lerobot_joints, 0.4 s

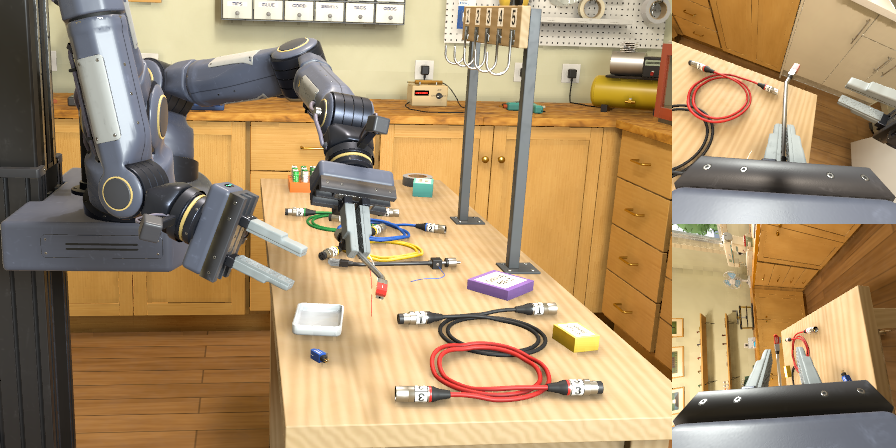R joints 94 24 19 129 122 57 84, 312 -560 951, 87 -38 -32, -34 1 -94, 34. L joints -35 91 52 50 123 -35 1, 405 -449 942, 4 -73 -68, -96 -22 18, 6. Torso joints 531. Base. Camera 294 -1509 1245, 7 97 -25, 100 -7 3
{"right_j1.pos": 94.2, "right_j2.pos": 23.6, "right_j3.pos": 18.5, "right_j4.pos": 128.6, "right_j5.pos": 122.0, "right_j6.pos": 57.2, "right_j7.pos": 84.2, "right_grip.pos": 31, "left_j1.pos": -35.0, "left_j2.pos": 90.6, "left_j3.pos": 51.5, "left_j4.pos": 49.5, "left_j5.pos": 122.6, "left_j6.pos": -34.7, "left_j7.pos": 0.5, "left_grip.pos": 5, "t1.pos": 530.8, "forward.pos": 0.0, "left.pos": 0.0, "turn_left.pos": 0.0}

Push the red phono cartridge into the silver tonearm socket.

{"right_j1.pos": 94.2, "right_j2.pos": 23.6, "right_j3.pos": 18.5, "right_j4.pos": 128.5, "right_j5.pos": 122.0, "right_j6.pos": 57.2, "right_j7.pos": 84.2, "right_grip.pos": 31, "left_j1.pos": -31.5, "left_j2.pos": 98.3, "left_j3.pos": 58.7, "left_j4.pos": 43.0, "left_j5.pos": 122.0, "left_j6.pos": -35.8, "left_j7.pos": -25.3, "left_grip.pos": 0, "t1.pos": 530.8, "forward.pos": 0.0, "left.pos": 0.0, "turn_left.pos": 0.0}
